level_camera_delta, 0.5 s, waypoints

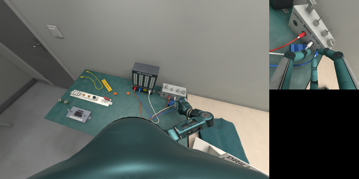R 360 654 317, 17 60 78, 97 -26 -1, 26, tips 0 -20 153, 18 11 153, -19 11 152. Base. Camera 1552, 0 83 55, 100 0 0

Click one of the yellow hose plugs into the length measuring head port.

R381499535490515514480t500512500i491495500m507495500 B500500500
